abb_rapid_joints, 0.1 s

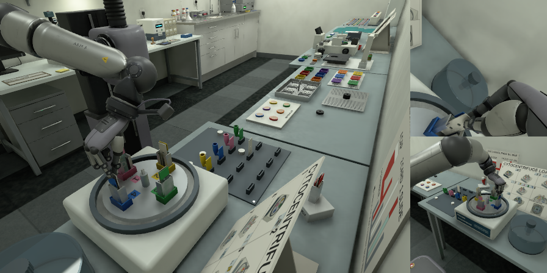R joints 138 52 30 96 -98 -94 127, 476 -394 192, 0 -9 -100, -13 -99 9, 0, tips 12 33 105, 14 44 106, 6 37 54, -9 36 48. Torso joints 722. Base. Camera 855 -568 489, -52 67 -52, 81 59 -5
MoveAbsJ [137.6,51.9,29.6,95.9,-98.4,-94.1,127.2], vmax, fine, tool0;
g_MoveTo 0.0;
Set_thumb [12.1,33.4,105.5];
Set_index [14.1,44.0,105.7];
Set_middle [5.5,37.4,54.4];
Set_ring [-8.5,35.7,47.6];
Set_torso [722.4];
Set_base [0.0,0.0,0.0];

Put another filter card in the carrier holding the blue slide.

MoveAbsJ [138.3,52.0,29.6,95.9,-98.2,-94.3,126.3], vmax, fine, tool0;
Set_thumb [12.1,30.9,104.5];
Set_index [13.1,47.8,105.7];
Set_middle [5.6,37.5,54.3];
Set_base [0.0,0.1,0.0];
